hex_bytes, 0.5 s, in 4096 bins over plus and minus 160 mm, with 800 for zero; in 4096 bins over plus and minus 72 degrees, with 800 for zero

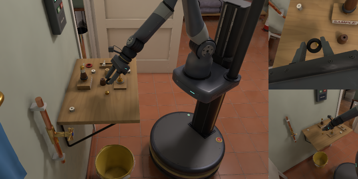R -133 685 891, -60 74 -29, -42 1 91, 40. Base. Camera 783, 0 65 76, 100 1 0

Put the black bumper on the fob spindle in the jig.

73891B5FB8918B37CBBA5800800800
